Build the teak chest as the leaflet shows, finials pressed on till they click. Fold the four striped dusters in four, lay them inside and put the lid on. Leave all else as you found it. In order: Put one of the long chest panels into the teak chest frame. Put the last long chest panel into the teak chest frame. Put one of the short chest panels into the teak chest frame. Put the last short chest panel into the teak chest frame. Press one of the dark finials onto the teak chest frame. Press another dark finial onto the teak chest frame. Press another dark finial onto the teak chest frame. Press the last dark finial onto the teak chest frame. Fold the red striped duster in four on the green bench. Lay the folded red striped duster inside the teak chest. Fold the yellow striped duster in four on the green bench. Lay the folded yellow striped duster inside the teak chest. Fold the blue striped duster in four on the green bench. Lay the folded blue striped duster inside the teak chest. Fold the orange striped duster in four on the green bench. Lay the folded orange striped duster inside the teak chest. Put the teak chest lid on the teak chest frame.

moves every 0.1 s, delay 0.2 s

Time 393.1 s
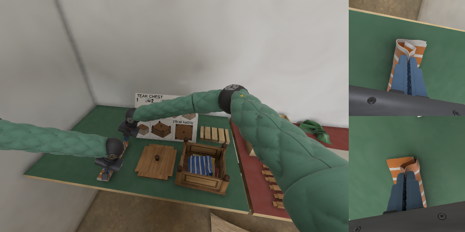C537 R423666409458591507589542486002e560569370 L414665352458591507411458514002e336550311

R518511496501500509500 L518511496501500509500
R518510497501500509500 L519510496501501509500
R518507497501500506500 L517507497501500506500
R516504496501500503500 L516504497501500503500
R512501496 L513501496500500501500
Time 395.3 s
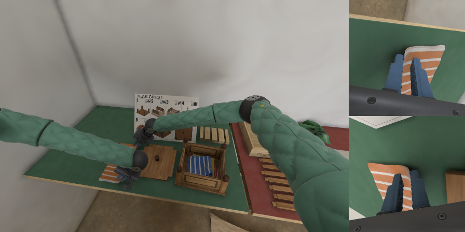C537 R436673407444582509581557487022e579577367 L427673350444582509419443513022e354559328

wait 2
R503495499 L503495499
R506491498500500500504 L506491499500500500505
R509486497 L510486498
R512483497500500500508 L512482497500501500503
R513480498500502500500 L511480497500503499500
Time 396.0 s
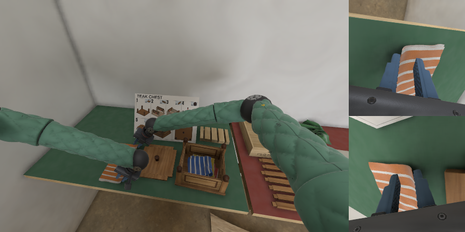C537 R438671406444582509581557487026e581576366 L429671350444582509419443513027e355557329

R511481497498505500500e507490500 L508482499499505498500
R507486497496509499500e500493501 L502488501497510497500
R502491497495512497503e493496502 L495493503496513496503
R499495498494514497500e488498503 L491495503496515495500
R498495498494515497500e490499502 L491495503496516494500
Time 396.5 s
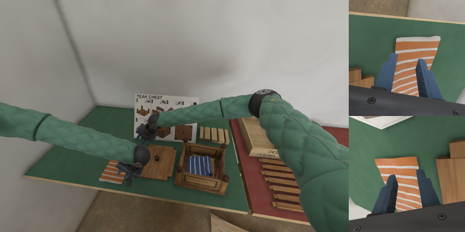C537 R442663406446583511580555477033e585570367 L432663350448584513419447525033e352552327

R500495498494515497500e489500502 L492495503496516494500
R500494498494515497503 L493495502496515494503e480498481
R501494498493515497500 L493495502496515495500e479500480
R500495498494514497500 L492495503496515495500e480499480
R500495498494514498500 L493495503496516495500e479504478
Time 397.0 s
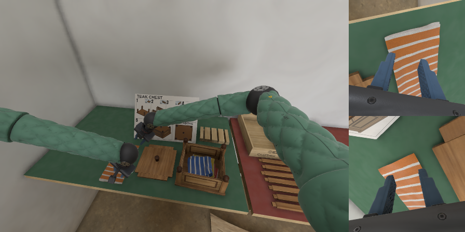C537 R442661405454588515572547449036e582567368 L427661352462591519425458551036e341548317

R500494498494515498500 L493494503496516494500e477509474
R501496497494515497500 L492496502496516494500e480505476
R500494498494515497504 L492494502496515495504e484499480
R500493498494515497500 L493494502496515495500e487495483
R501495497494514497500 L494495501496515495505
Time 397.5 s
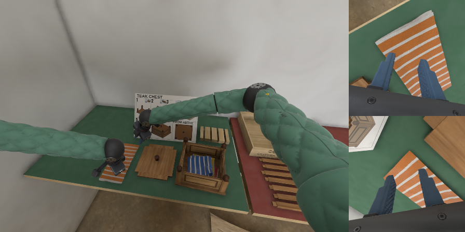C537 R442659405463592516557536426036e578565369 L423659354478595521440470574036e329548304

R500494498494514497500 L493494502496515495500
R500494498493515498500 L493495502496516494500
R500494498494515498500 L492495501496515494500
R501495498494514497504 L493494501496515495503e490501485
R500494497494514497500 L493494501496515495500e491503486
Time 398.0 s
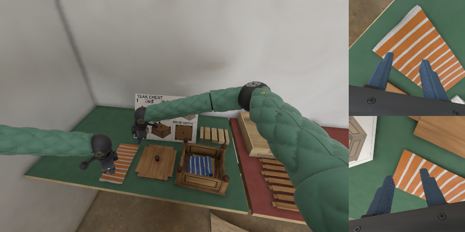C537 R442657404472595514535523409040e574564370 L418657356493598517462482591041e322545293

R500494497494515497500 L493495501495516495500
R500495497494515497500 L492495501495516495500
R501495497493515497503 L492494501496515494500
R500494497494515498500e487502501 L492494501496515494500
R499494496494514498500e487502501 L493494501496515495504
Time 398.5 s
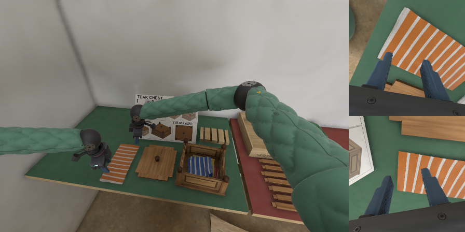C537 R441656403481598509509511401047e570564370 L414656357507599508489492599044e317546285

R499496492494513497500e486502501 L493495504496514496500
R498500487495511498500 L493498510497512496500e504500507
R496505476497507499500 L494504521498509497500e508502516
R494511467499503499500 L494509532e513506525
R492512464 L496512536499501500500e517508531
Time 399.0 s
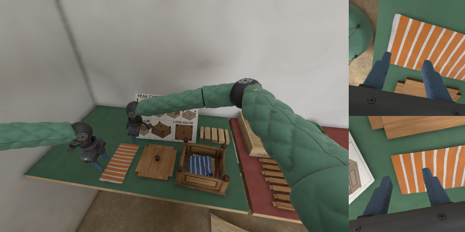C537 R440653400486599503487501401047e567561371 L410653359516599499512499599048e317544283

R492512466 L497512534e517508530
R495510471 L497510529
R496507476 L497507523501500500500
R498504483 L499505515
R499501490 L500501509
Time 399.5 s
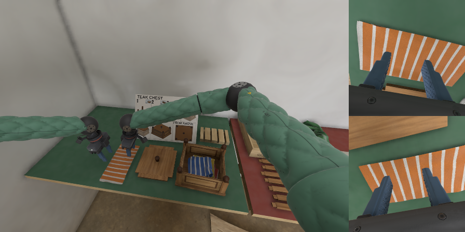C537 R436662382487599503484501401047e563566370 L407662378518598497516500599048e324549295

R500500494 L501500505
hold
R501499499
hold
R501499499
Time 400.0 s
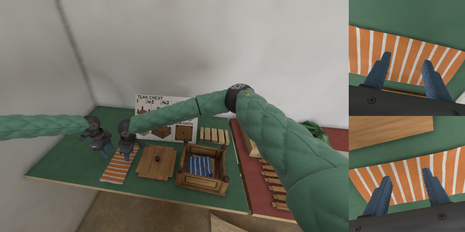C537 R435663378487599503485501401047e562567370 L407663383518598497516500599048e325549297

R501502499 L500502499
R501507499 L500507499
R501514499500501501500 L500514499
R501519499 L500519499500500501500
R501519499 L500519499
R501517499 L501517499e508510511
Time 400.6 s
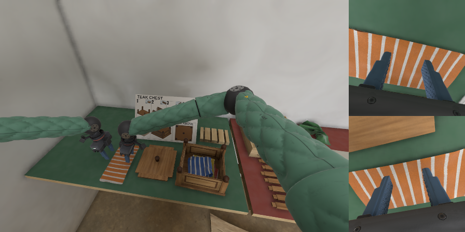C537 R435668378486599503484500401047e562571370 L406668383518598497516500599048e326553299

R501512499500500500500 L500512499
R501507499 L500507499
R501505498 L501505499
R501505498e494506499 L501504499
R501505499e494506499 L501504499
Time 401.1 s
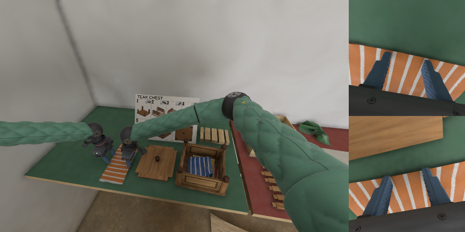C537 R435676378486599502484500401047e561575369 L406676382517598497516500599048e327555300

R501504500e493506499 L501504499
Re494506499 L502502499
hold
L501500499
hold
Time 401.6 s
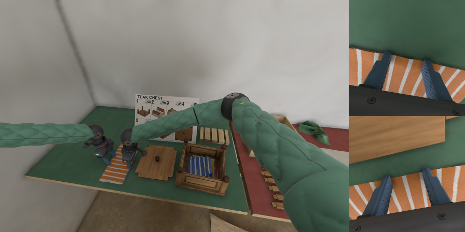C537 R435678378486599502484500401047e560576369 L406678383517599497516500599048e328556301

hold
L503500499
L504500498
L505500498
L505500498
L505500498
L505500498
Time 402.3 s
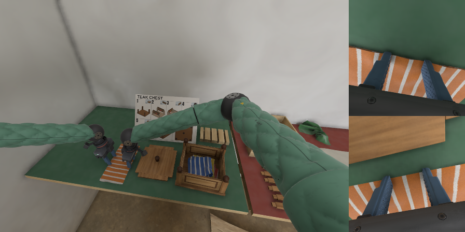C537 R435678378486599502484500401047e560576369 L407678383517599497516500599048e328556302

hold
hold
hold
hold
hold
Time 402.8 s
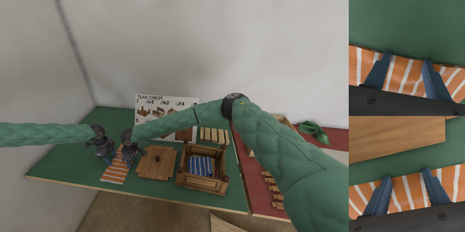C537 R435678378486599502484500401047e560576369 L407678383517599497516500599048e328556302

hold
R501500500500500500490 L502500498500500500490
R501500500500500500490 L502500498500500500490
L502500498500500500490
hold
R501500499500500500504 L502500499500500500503
R501500499500500500496 L502500499500500499494
